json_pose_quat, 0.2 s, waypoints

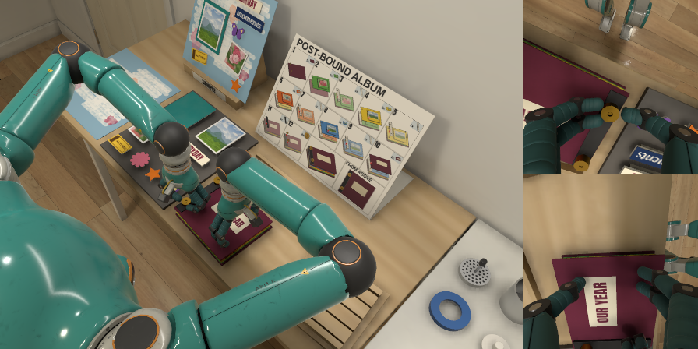R 427 -78 48, 0 1 -100, -99 12 1, 72, tips 0 -44 145, 12 45 146, -12 44 146. L 398 70 37, 0 -1 -100, -27 96 0, 21, tips 0 21 129, 12 -17 130, -12 -17 130. Base. Camera 45 -484 963, 46 41 -79, 66 -75 1
{"right": {"position": [0.427, -0.078, 0.048], "rotation": [0.001, -0.663, 0.749, 0.005], "gripper": 0.072, "thumb": [0.000, -0.044, 0.145], "index": [0.012, 0.045, 0.146], "middle": [-0.012, 0.044, 0.146]}, "left": {"position": [0.398, 0.070, 0.037], "rotation": [0.003, 0.136, -0.991, 0.003], "gripper": 0.021, "thumb": [0.000, 0.021, 0.129], "index": [0.012, -0.017, 0.130], "middle": [-0.012, -0.017, 0.130]}, "base": [0.000, 0.000, 0.000]}

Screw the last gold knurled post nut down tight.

{"right": {"position": [0.427, -0.079, 0.040], "rotation": [0.005, -0.662, 0.749, 0.001], "gripper": 0.073, "thumb": [0.000, -0.045, 0.145], "index": [0.012, 0.045, 0.147], "middle": [-0.012, 0.045, 0.146]}, "left": {"rotation": [0.002, 0.260, -0.966, 0.003], "gripper": 0.034, "thumb": [0.000, 0.025, 0.129], "index": [0.012, -0.024, 0.131], "middle": [-0.012, -0.026, 0.131]}}
